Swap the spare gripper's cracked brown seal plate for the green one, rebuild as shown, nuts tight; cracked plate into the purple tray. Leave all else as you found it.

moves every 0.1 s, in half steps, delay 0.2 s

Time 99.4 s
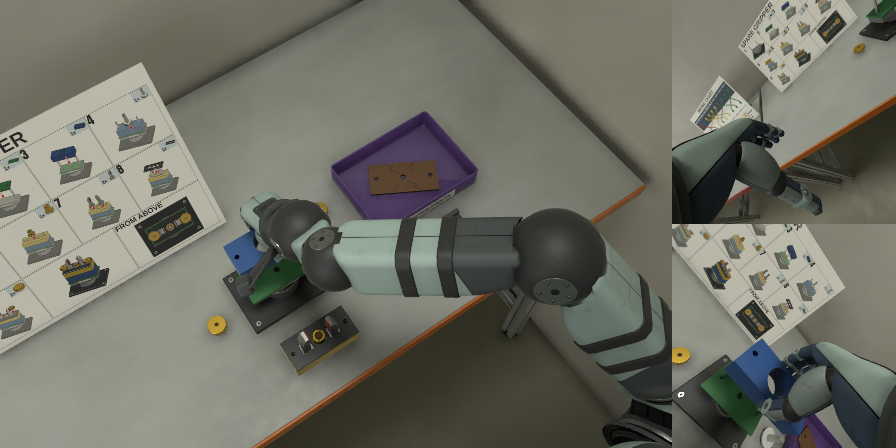C564 R462718350499600500444500583045t514510605i518567605m503567605r489567602e542652312 L427715240501600500576500435081t513510603i518411604m503411605r489410602e501638236

hold
hold
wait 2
Rt499522495m501492498r500497500
hold
hold
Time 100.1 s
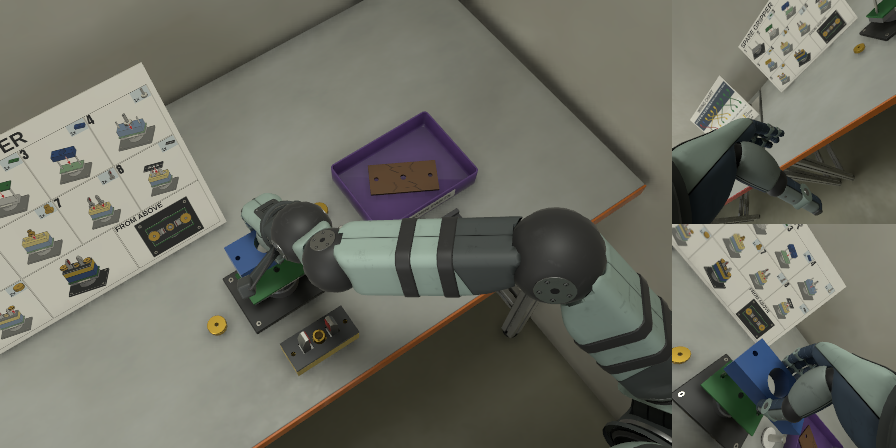C564 R462719350499600500444499583045t514510605i518567605m503567605r489567602e542652312 L427715240501600500576500435081t513510603i518411604m503411605r489410602e501638236

R504498499500498502500
R506502499
R506506499
R504510499
R502512500
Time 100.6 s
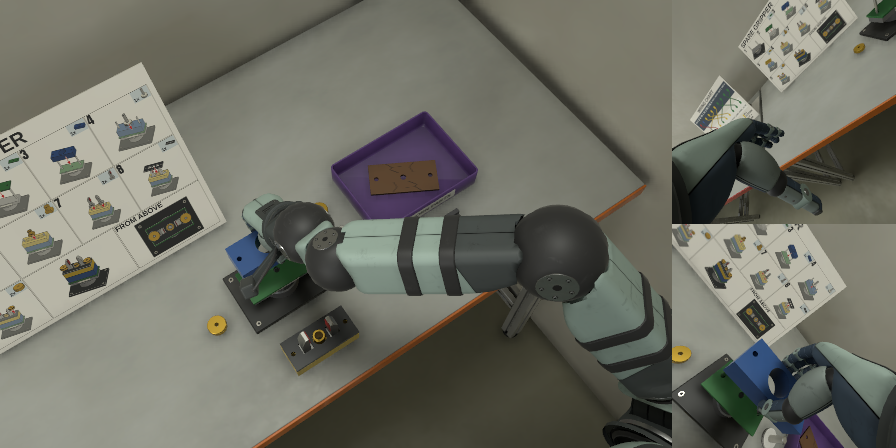C564 R462720350498600500443499582045t513510604i518567605m504567605r489567602e543651313 L427715240501600500576500435081t513510603i518411604m503411605r489410602e501638236

R502510500
hold
R504498499t501523496
hold
hold
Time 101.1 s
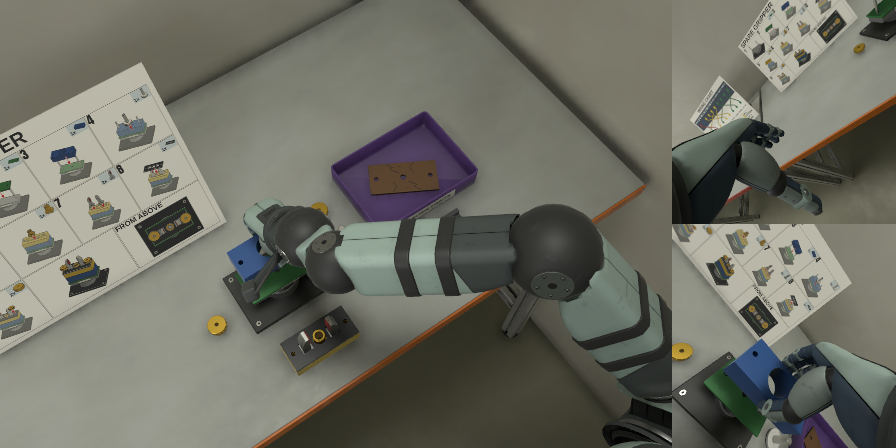C564 R462723350498600500443499582045t513510604i518567605m504567605r489567602e542652313 L427715240501600500576500435081t513510603i518411604m503411605r489410602e501638236

hold
R504508499
R504522499
R504534497
R502540500
R502540500
R504534499
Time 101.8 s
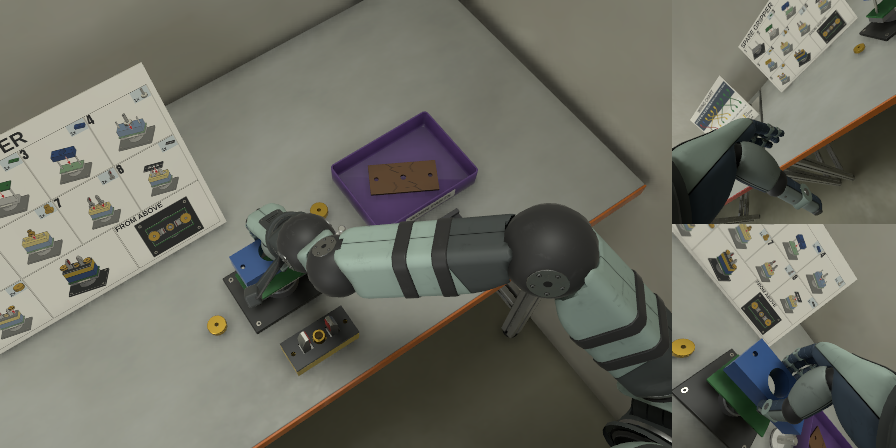C564 R462729350499600500443499582045t513510604i518567605m504567605r489567602e540655315 L427715240501600500576500435081t513510603i518411604m503411605r489410602e501638236

R504524497
R504518497t501517498i499491499m500494499
Rt500506500i500497500m500498500r500499500
Rt499500500i500501500m500501500r500501500
Rt500499500
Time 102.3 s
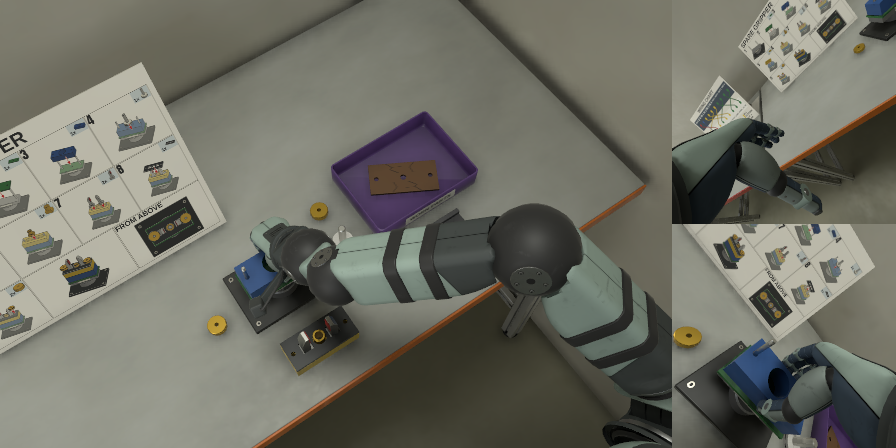C564 R462737350498600501443499582045t513509604i517567605m504567605r489567602e539657316 L427715240501600500576500435081t513510603i518411604m503411605r489410602e501638236

Ri500501500m500501500r500501500
Ri500501500m500501500r500502500
Rt500498500i500503500m500503500r500504500
Rt500494500i500506500m500506500r500507500
Rt499495500r500505500
Rt499498500i500503500
hold
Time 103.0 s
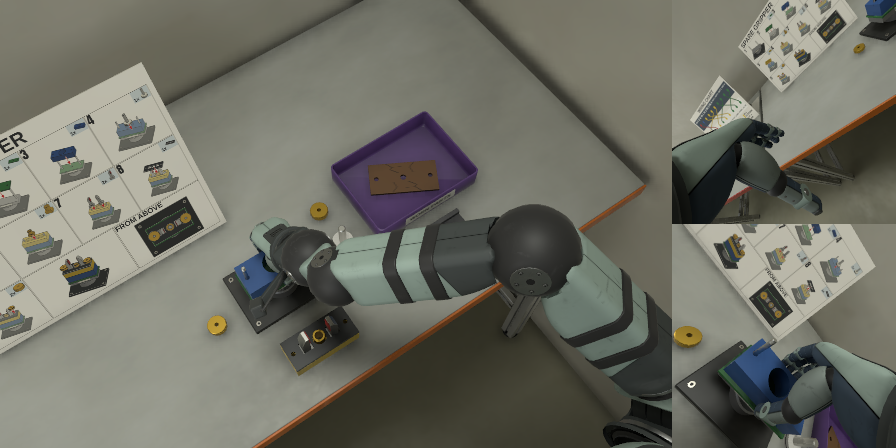C564 R462737350498600500443499582058t513503605i518574605m504574606r489574602e539658316 L427715240501600500576500435081t513510603i518411604m503411605r489410602e501638236

Rt500501500
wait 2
R504484501t500503500i500497500m500497500r500497500
R507466503t500507500i500493500m500493500r500493500
R511440506t500510500i500490500m500490500r500491500
R524424512t500511500i500489500m500489500r500490500
R549436529500502500500t500511500i500489500m500489500r500489500
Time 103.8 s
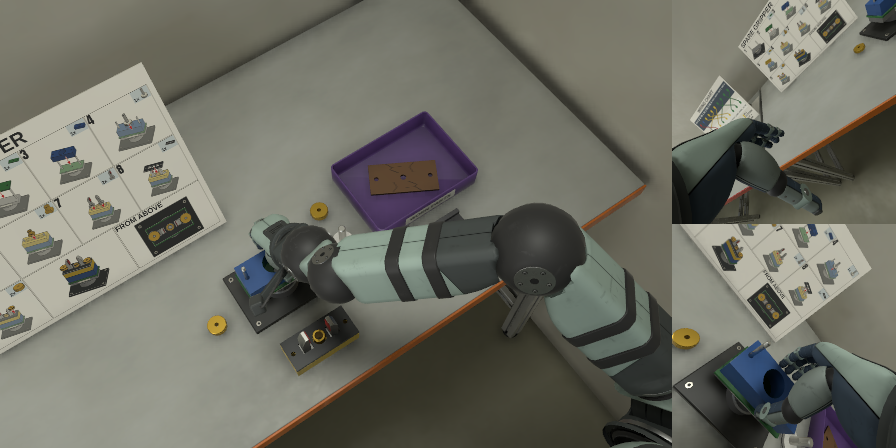C564 R463732351499600500443499582050t513508605i518570605m504570606r489570602e541654315 L426715240501600500576500435081t513510603i518411604m503411605r489410602e501638236

R570466544t500510500i500495500m500494500r500494500e556474532
R575506549500502500500t500503500i500495500m500494500r500495500
R572540545500504498500t500503500i500496500r500496500
R563562539t500502499i500497499m500498499
R551570530500502500500t501510498i500494499m500497499
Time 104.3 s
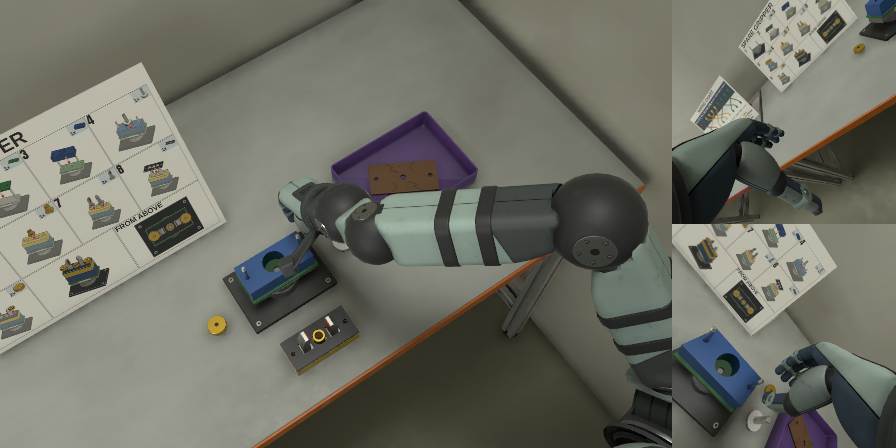C564 R478724361499600501445499583024t513521605i518558605m504557606r489558602e555648323 L427715240501600500576500435081t513510603i518411604m503411605r489410602e501638236

R535558519t500502500i500499500m499500500
R520538509t500505499i500497500m500498500
R509516503t499497501i500502501m500501501
R504504499m500501500
Ri500502500m500501500
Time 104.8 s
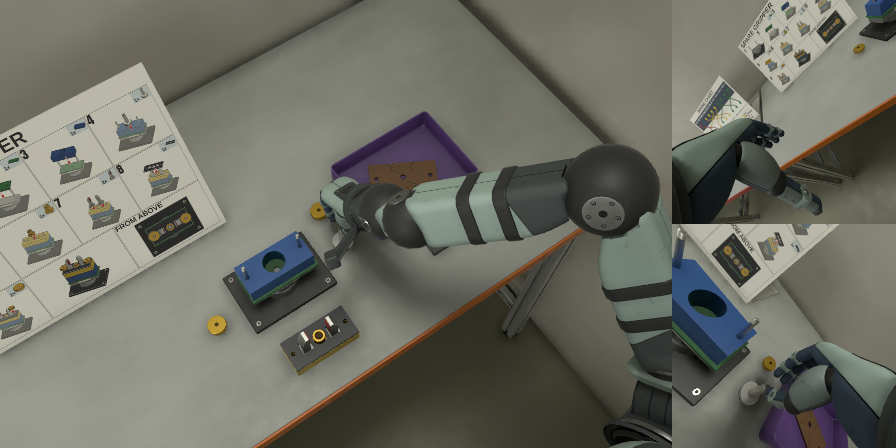C564 R487738367499600501446499584014t513527604i518553605m504554605r489556602e557652329 L427715240501600500576500435081t513510603i518411604m503411605r489410602e501638236

hold
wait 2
R502504498
R502510498
R502518500
R502522500
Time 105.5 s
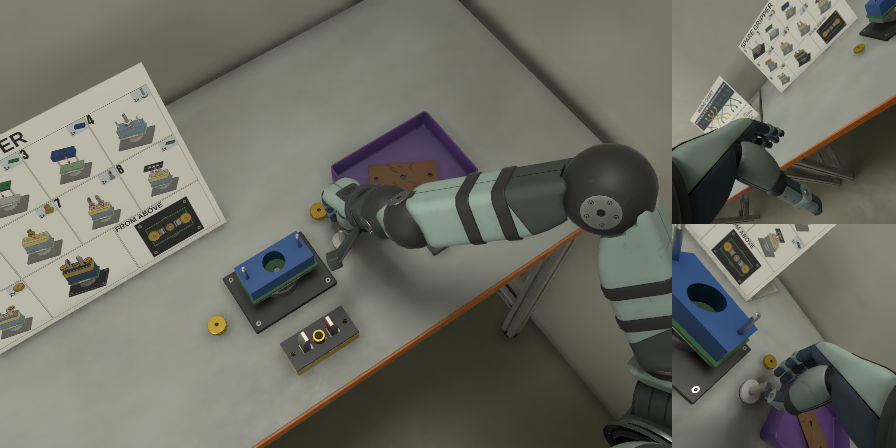C564 R487739367499600500446499584019t513524605i518555605m504555605r489556602e557652330 L427715240501600500576500435081t513510603i518411604m503411605r489410602e501638236

R502522500
R502518500
R504510497
R504502497
hold
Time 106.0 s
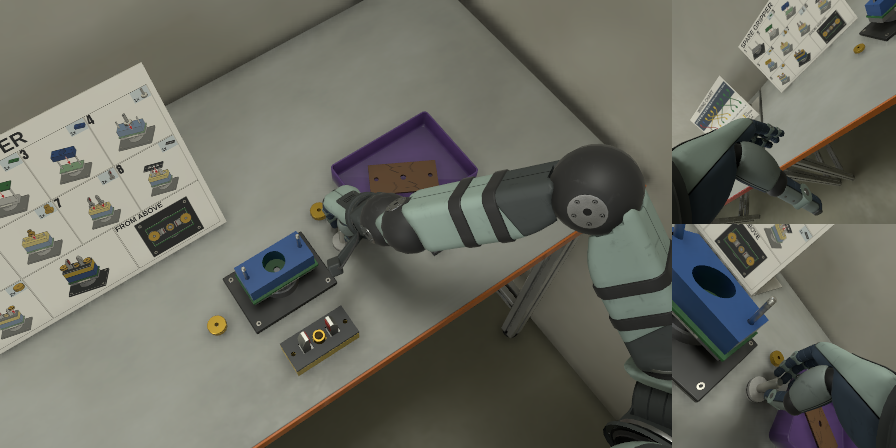C564 R487745367499600500446499584019t513524605i518555605m504555605r489556602e555654331 L427715240501600500576500435081t513510603i518411604m503411605r489410602e501638236

Rt500502500i500499500m500498500r500497500
Rt500505500i500496500m500495500r500494500
Rt500505500i500496500r500494500
Rt500505500i500495500m500495500
Rt500502500i500499500m500499500
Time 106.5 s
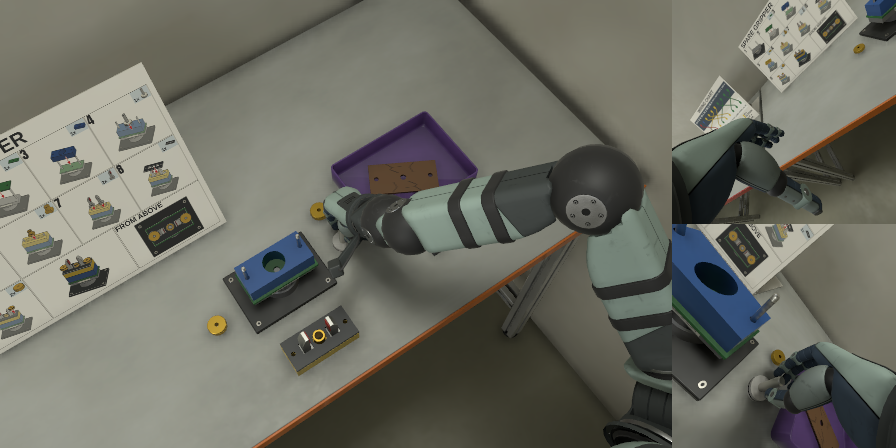C564 R488745367499600501446499584012t513527605i518552605m504551605r489551603e555654331 L427715240501600500576500435081t513510603i518411604m503411605r489410602e501638236

Rt501506498i500497499m500498499r500496500
hold
Ri500496499r500496500
Rt500504499m500499500
hold
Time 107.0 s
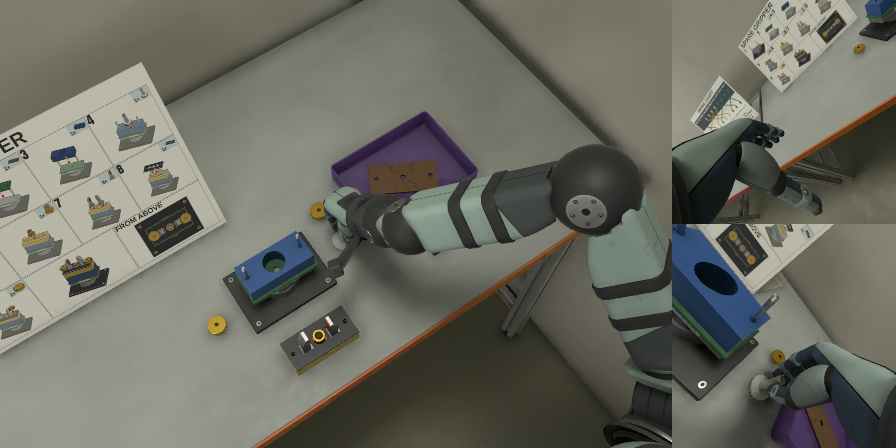C564 R488745367499600501446499584007t513531604i518551605m504549604r489546603e555654331 L427715240501600500576500435081t513510603i518411604m503411605r489410602e501638236

hold
R500482498
R495460497
R488430490
R479406483
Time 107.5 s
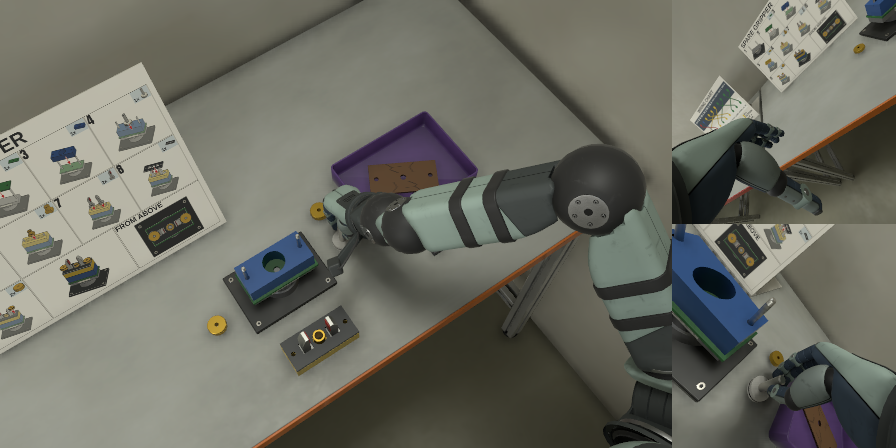C564 R487741367499600501446499584006t512531604i518551605m504548605r489544603e556653330 L427715240501600500576500435081t513510603i518411604m503411605r489410602e501638236

R475392482
R470388478
R454416467
R436448455
R423486447
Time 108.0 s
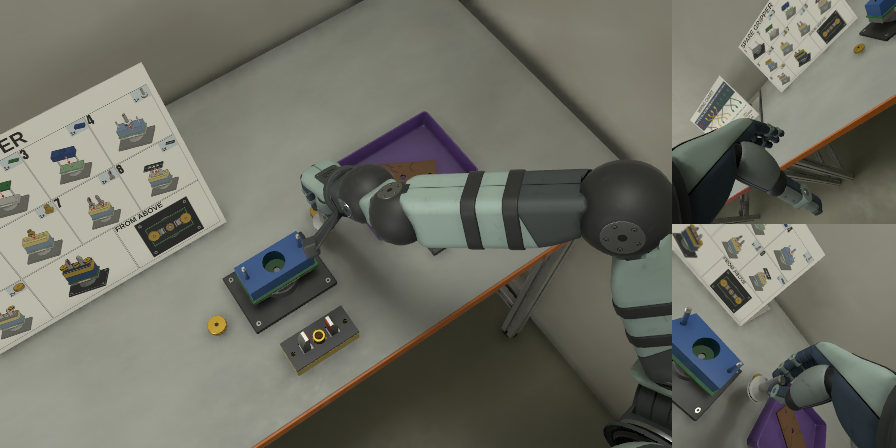C564 R478715361499600500446499584006t512531604i518551605m504548605r489544603e556645318 L427715240501600500576500435081t513510603i518411604m503411605r489410602e501638236

R423514447
R447534462
R477540481
R495532495t502504499i499495499
R504518499
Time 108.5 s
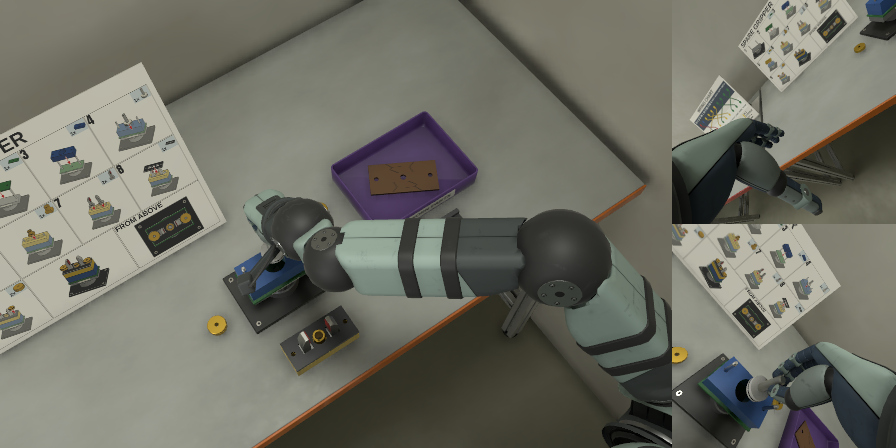C564 R462719350499600500446499584006t512531604i518551605m504548605r489544603e542651311 L426715240501600500576500435081t513510603i518411604m503411605r489410602e501638236

R504508499
R502506500
R502504500
hold
hold
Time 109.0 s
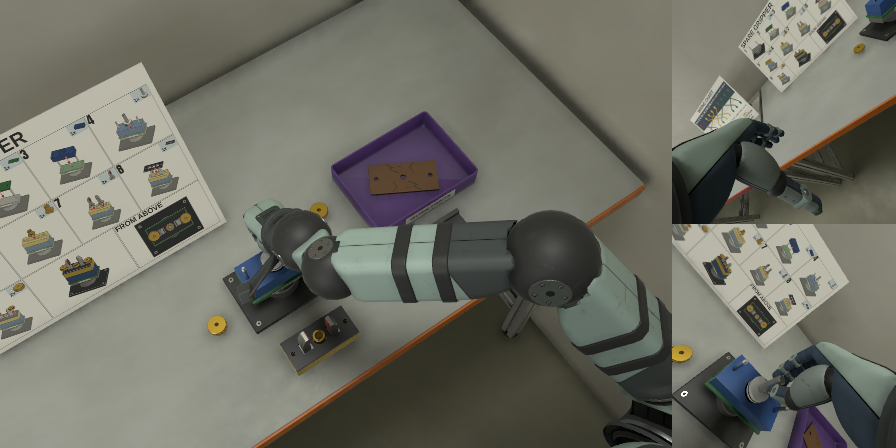C564 R462722350499600500446499584006t513530604i517551606m504548605r489544603e541653312 L427715240501600500576500435081t513510603i518411604m503411605r489410602e501638236

hold
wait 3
R504500499502500502500
R506502499505500505500
R508502499505500507500
R508502497506500509500
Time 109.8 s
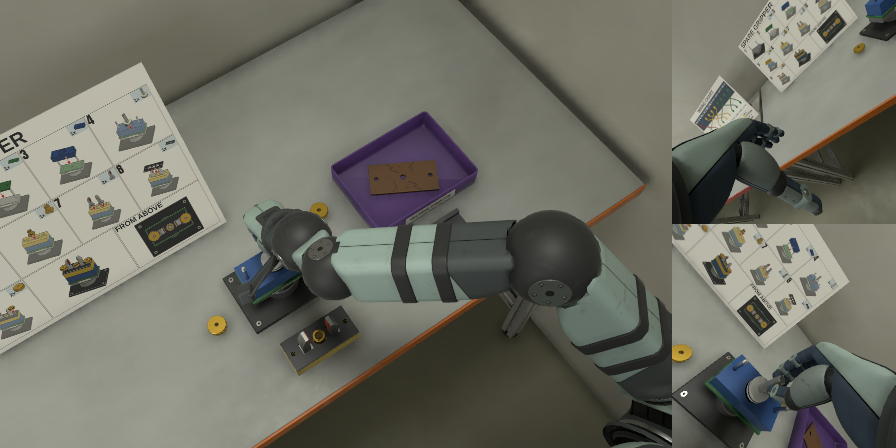C564 R462723350498600502446498584006t513530604i517551606m504548605r489544603e542652312 L427715240501600500576500435081t513510603i518411604m503411605r489410602e501638236

R506508497
R504514499
R502518500
R502518500
R502518500
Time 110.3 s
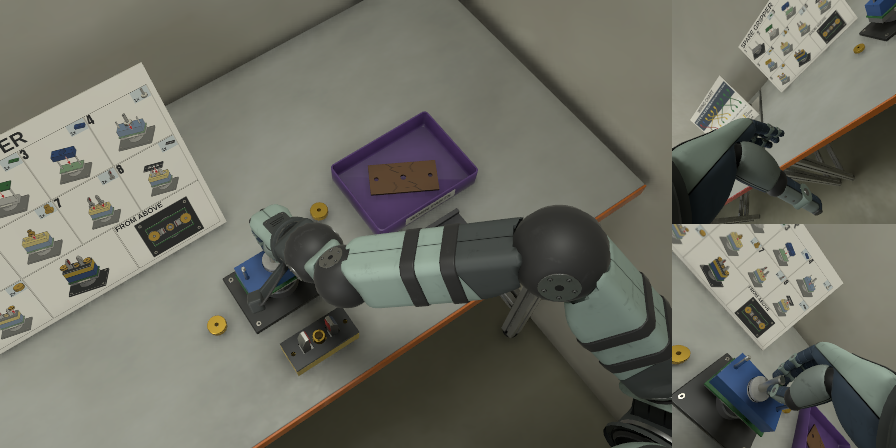C564 R463725350493600505446493584006t513530604i517551606m504548605r489544603e542652313 L427715240501600500576500435081t513510603i518411604m503411605r489410602e501638236

R504518499
R504518499
R502514500t501503499i500496498
R502508500t500501500i500499500
Rt500499500i500501500
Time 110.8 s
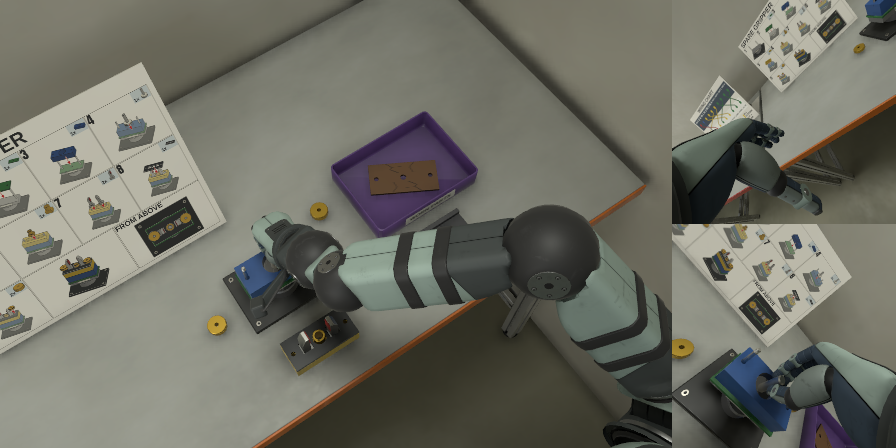C564 R463731350494600505446493584006t513530604i517551606m504548605r489544603e541654314 L427715240501600500576500435081t513510603i518411604m503411605r489410602e501638236

Rm500501500r500501500
Rt500499500i500501500m500502500r500502500
Rt500499500i500501500m500502500r500502500
Rt500497500i500503500m500504500r500504500
Rt500495500i500504500m500505500r500506500
